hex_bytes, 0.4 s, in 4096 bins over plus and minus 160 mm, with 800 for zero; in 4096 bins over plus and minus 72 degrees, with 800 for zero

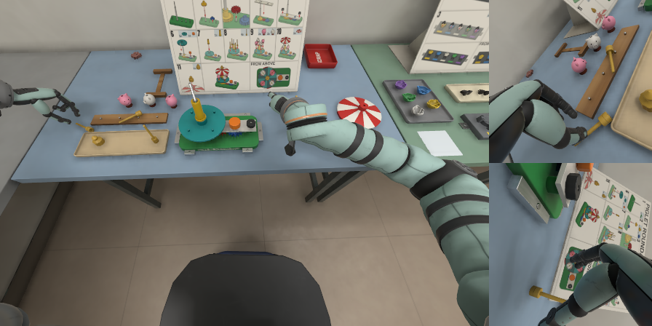R 126 381 387, 48 65 59, -74 -6 67, 81, tips 13 -10 103, 20 89 104, 6 90 105. L -513 390 360, 13 99 -6, -42 0 -91, 8, tips 13 -25 104, 13 -55 105, 5 -36 63. Base. Head 1 46. Camera 439, 0 88 47, 100 0 0

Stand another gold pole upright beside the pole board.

8008008008008008000008008008008008008008008008007FD8078497FE82C818E67800800800800800800800800800800800800800800
